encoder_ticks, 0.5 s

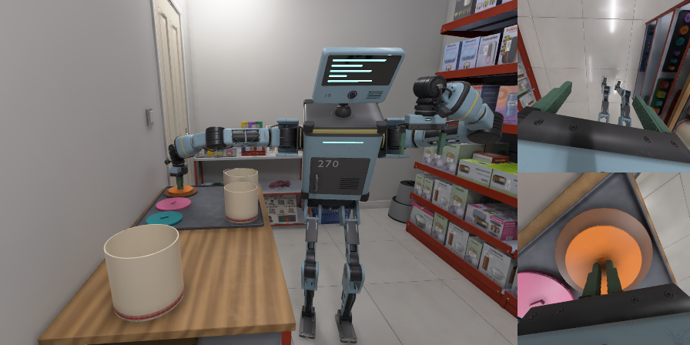R joints 126 68 104 59 74 72 155, 15 -833 41, -1 0 -100, -99 15 1, 11. L joints 131 46 -69 110 113 -115 72, 414 219 333, 0 0 -100, 0 -100 0, 110. Torso joints 412. Base. Camera 1422 -191 516, -96 -14 -26, -14 99 -1
3477,2822,3230,2717,2891,2868,3808,11,3542,2567,1263,3304,3333,739,2868,110,412,0,0,2048

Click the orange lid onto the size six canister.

3546,2727,3067,2892,2938,2946,3564,0,3542,2568,1263,3304,3333,739,2868,110,412,0,0,2048
